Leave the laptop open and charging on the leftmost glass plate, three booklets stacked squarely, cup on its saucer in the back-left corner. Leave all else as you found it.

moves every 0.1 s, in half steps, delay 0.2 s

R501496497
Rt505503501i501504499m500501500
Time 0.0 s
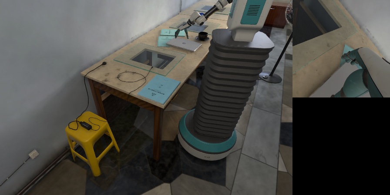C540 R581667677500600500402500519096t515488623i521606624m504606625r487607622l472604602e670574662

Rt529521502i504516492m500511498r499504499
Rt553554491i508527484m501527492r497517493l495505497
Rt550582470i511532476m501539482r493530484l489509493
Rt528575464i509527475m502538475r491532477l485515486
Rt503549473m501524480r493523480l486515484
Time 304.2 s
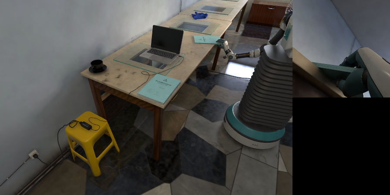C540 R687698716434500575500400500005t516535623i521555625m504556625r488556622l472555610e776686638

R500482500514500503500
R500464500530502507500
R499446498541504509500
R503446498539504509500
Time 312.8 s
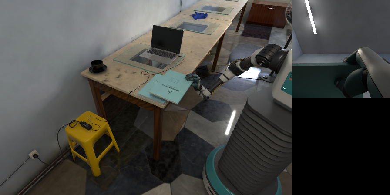C540 R567681509409471469533406493005t515534623i521555625m503554625r487553622l472555610e654661519

R475536509496500493500
R489524505495498489500
R497512502495498484500
R502504499495500482500
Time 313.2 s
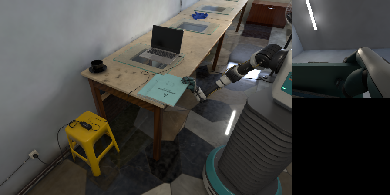C540 R561690512408476469526404495005t514534623i521554625m503554625r487553622l472554609e648669510

R502500499494500480500
R502502499495498477500
R502502499494498480500
R501500497497498488500
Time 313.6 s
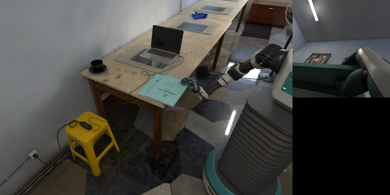C540 R561692512406487469514401499005t514533623i521553625m504553624r487553622l472553609e652666513

Rt499535483m501493497l502498499
hold
hold
R501500497501500497500t499518493i499488494m500496498r501498499l501499500
Rt500499500i500499500m499500500r500499500l500499500
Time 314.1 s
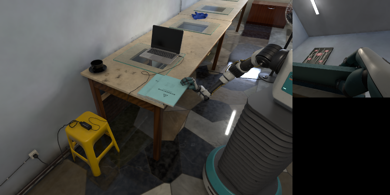C540 R561693512405493468507400500005t513533623i521553625m504554624r487553622l472554609e655663517

R502500499501500497500t500498500i500502500m500502500r500502500l500502500
Rt499496500i500504500m500504500r500504500l500503500
Rt500491500i500512500m500512500r500511500l499515500
Rt501486500i500521499m500517499r500521499l501521500
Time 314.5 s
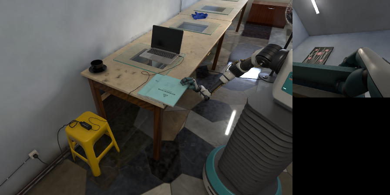C540 R561693512405494468506400500009t513531623i522556625m503556625r487555622l472555609e655662517

Rt502491501i499517500m501515500r500516499l500515500
Ri499508500l501509500
hold
Rm500501501l501502500
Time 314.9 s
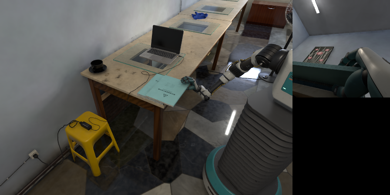C540 R561693512405495468505400500039t514519624i521575625m504572624r487574621l472574609e655662517

R517496497501500497500
R550496492500500496500
R575496488500500493500
R585496489500500493500
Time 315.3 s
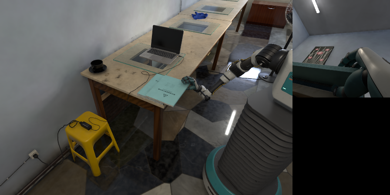C540 R565693512405496468504400500039t515520624i521574625m504574625r487575621l473576610e658660519

R567496491501500494500
R533496493
R507496496
hold
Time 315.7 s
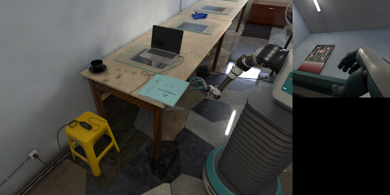C540 R578693510405500469500400500039t515520624i521574625m504574625r487575621l473576610e666654523

hold
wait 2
R498498497
R498500497
hold
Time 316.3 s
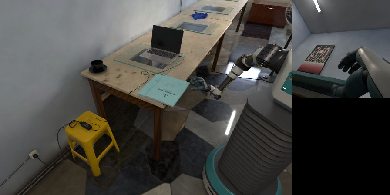C540 R578693510405500468500400500039t515520624i521574625m504574625r487575621l473576610e667653523

hold
hold
Rt505502501i501504501
Rt529516498i501519500m500512502r500505501l499501500
Rt549537486i503541493m500535502r499522502l497510498
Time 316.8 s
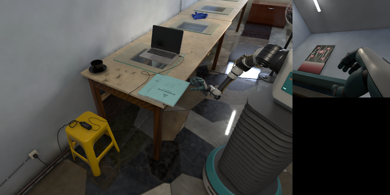C540 R578693510405500468500400500039t515520624i521574625m504574625r487575621l473576610e666654522

Rt548556468i505558477m500559492r498542496l492525493
Rt521564456i505548474m500564476r496554483l490537483
Rt494552461i503525482r497543480l491534479
Ri501508493m500519484r498523485l495521484
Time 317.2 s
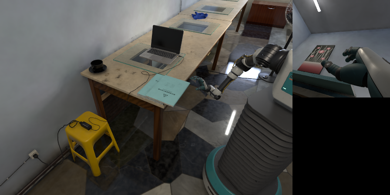C540 R578694510405500468500400500046t570562605i525625613m504622625r486606621l467593606e667654522

Rt490510494i500505495m500505494r499510491l498510491
Rt493503500m500503497r499507493l499504496
R494502490498508497500t496502500i500502497
R481510474496522493500
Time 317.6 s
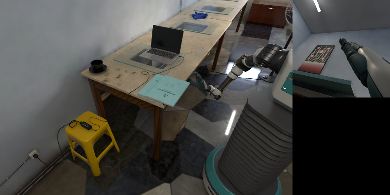C540 R578694510405500468500400500030t559602575i527642599m504652604r483640602l460622586e667654522

R473516460493532493500t499501499r500501499l500499500
R468516456492536491500t501500499
R468518456491538489500l500499500
R468518456493538488500t499500500l499503496
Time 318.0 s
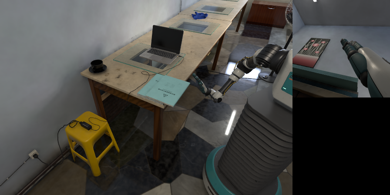C540 R574696506401503483497400504029t555604575i527643597m504654602r482644598l461621588e669657520

R467520455494538490500t499500500
R468518456494536490500
R466518458491538489500
R466518458493538488500
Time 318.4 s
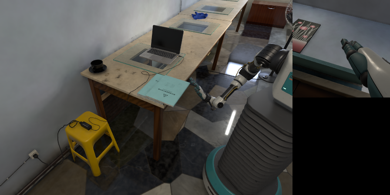C540 R567701498401509510492401511029t555604574i527643597m504654602r482645598l460620589e672665512

R466518458494536490500l500502497
R466518458494536490500
R464518459492538491500
R464518459491538489500
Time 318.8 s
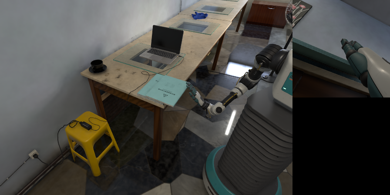C540 R561705491408517534489402519030t555604574i527643597m504654602r482645598l460621588e671676498

R464516466492532491500
R465510482496522493500
R461504501498512497500
R455500519
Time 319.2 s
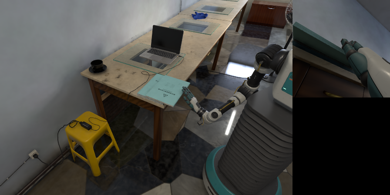C540 R554709485420525554489404527030t555604574i527643597m504654602r482645598l461620588e664685482

R450498529
R448496533l500502497
R448496530499500498500t501500500l500502496
R448496530
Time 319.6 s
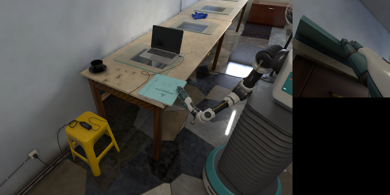C540 R545710489422526557489405528029t555604574i527643597m504654602r482645598l460621588e654686481

R457496525t499500501l500503496
R470496519t499500501l500502495
R500486500
R537462477l500501498
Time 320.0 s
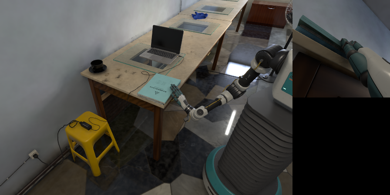C540 R535710494422526557488405528029t556604574i527643597m504654602r482645598l461622587e645684484

R566442458l500500501
R577434454l500500502
R562446463t501500500
R533472481
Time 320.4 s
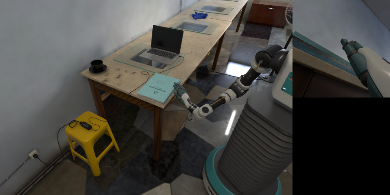C540 R545701488422527557488405529029t555604575i527643597m504654602r482645598l460623585e655683488

hold
hold
Rt499501500
Rt498501500
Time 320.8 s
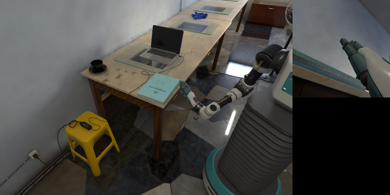C540 R549698486422527557488405529030t557603574i527643597m504654602r482645598l461623585e659683488

Rt499500500 B505501500
Rt501500500 B513503500
Rt501500500 B523504500
Rt500501500 B532506499
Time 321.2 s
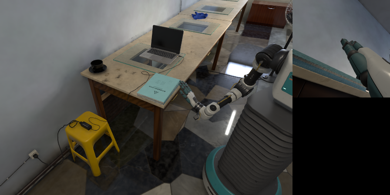C540 R548697485422527557488405529030t556604574i527643597m504654602r482645598l461623585e657683486

B539508499
Rt501500500 B545509499
Rt501500500 B549510500
B552510499
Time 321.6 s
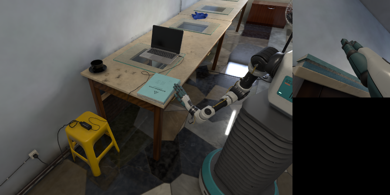C540 R537698477422527557488405529029t555604574i527643597m504654602r482645598l461623585e649683479

Rt499500500 B553510499
Rt500499500 B552510499
Rt499500500 B549510500
B544509500
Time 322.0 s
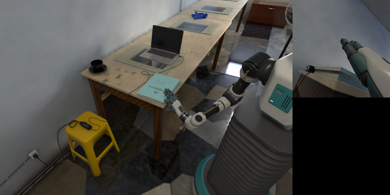C540 R520698463422527557488405529029t556604574i527643597m504654602r482645598l461623585e632683466

B538508499
B531506499
B522504500
B513502500
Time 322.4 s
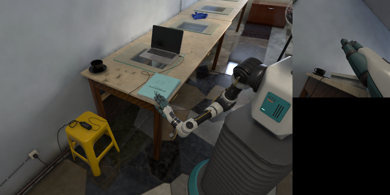C540 R505698451423527557488405529030t555604574i527643597m504654602r482645598l461623585e617683453

hold
hold
hold
hold
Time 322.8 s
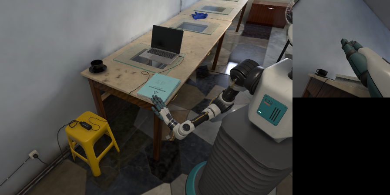C540 R502698449423527557488405529030t555604574i527643597m504654602r482645598l461623585e612683450

hold
hold
hold
hold
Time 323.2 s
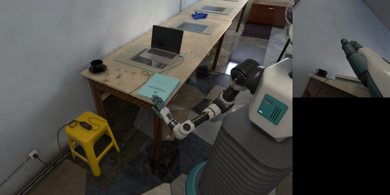C540 R502698449423527557488405529030t555604574i527643597m504654602r482645598l461623585e612683449

R469510515500510500500
R435524532500520500500
R413530538500526500500
R413530538500528500500
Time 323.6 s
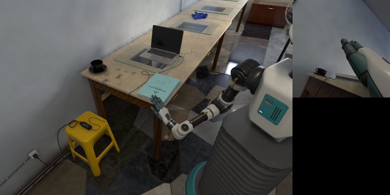C540 R498699451425527560490405529030t555604574i527643597m504654602r482645598l461623585e610684449

R419528537500526500500
R425526538500524500500
R442522539500520500500
R461518539500514500500
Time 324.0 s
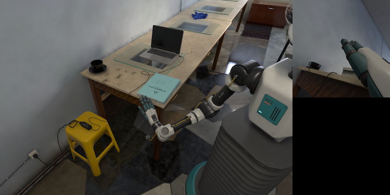C540 R480707460438526574496405530030t555604574i527643597m504654602r482645598l461623585e582684437

R482512539
R494508539
R501504535
R504502528
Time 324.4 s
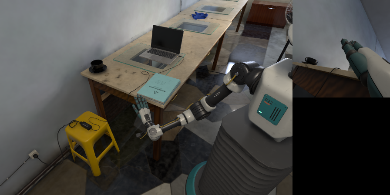C540 R474710469443526578498405530030t555604574i527643597m504654602r482645598l461623585e572681434

R503498519
R503498512
R503496508
R503496508
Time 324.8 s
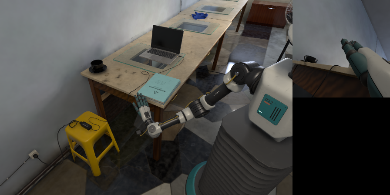C540 R474711473443526578498405531030t555604574i527643597m504654602r482645598l461623585e571680437

R503496508
R504496510l500497503
hold
Rl499498501
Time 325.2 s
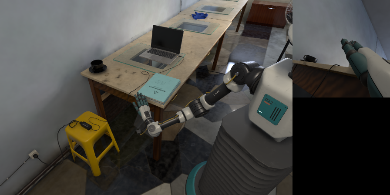C540 R474711475443526578498405530030t555604574i527643597m504654602r482645598l461623586e571680437

Rl498501498
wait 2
R504496502500500500500l497500499
R505494504
R505494504l497500500
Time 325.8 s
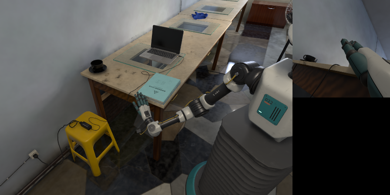C540 R474711475443526578498405530030t555604574i527643597m504654602r482645598l461623585e571680438

R504496502l498500500
hold
Rl498500500
Rl498500500
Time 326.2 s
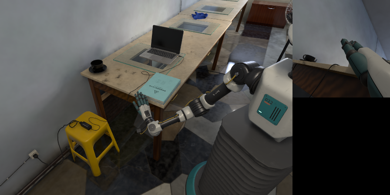C540 R474711476444526578497405530030t555604574i527643597m504654602r482645598l460623585e572680438

R499494487
R490490466
R492484446
R504480436l501500500
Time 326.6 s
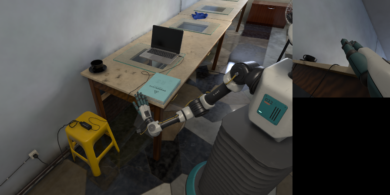C540 R474711475444526578497405530030t555604574i527643597m504654602r482645598l459623585e572680438

R528476432l502500500
R556470434
R574466434
R582464434
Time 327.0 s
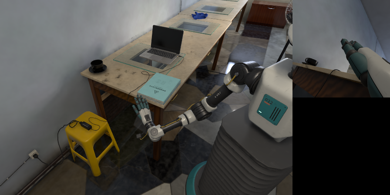C540 R478707460443527578497405531030t555604574i527643597m504654602r482645598l460622585e578683434

R582464432
R581464433
R563470446
R532482473
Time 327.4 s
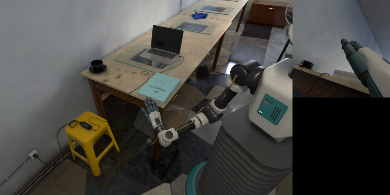C540 R492701448443527578497405531030t555604574i527643597m504654602r482645598l460623585e591687433

hold
R500498500
hold
hold
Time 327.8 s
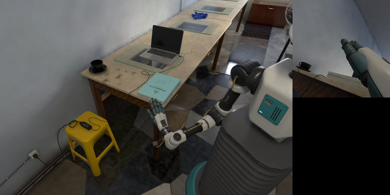C540 R498698443443527578497405531030t555604574i527643597m504654602r482645598l460623585e599689429

hold
hold
R503498501
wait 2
R502496499
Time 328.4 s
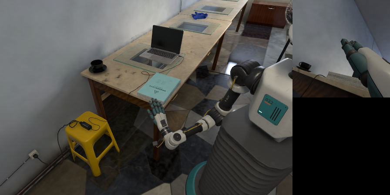C540 R498699444443526578497405530030t555604574i527643597m504654602r482645598l460623585e600689430

hold
hold
hold
hold
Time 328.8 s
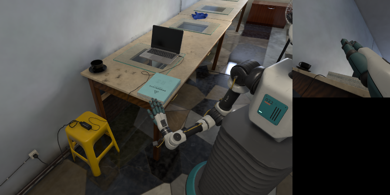C540 R498699444443526578498405530030t555604574i527643597m504654602r482645598l460623585e600689430

hold
hold
hold
hold
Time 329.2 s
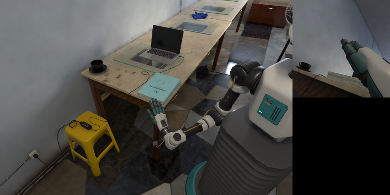C540 R498699444443526578498405530030t555604574i527643597m504654602r482645598l460623585e600689430

done
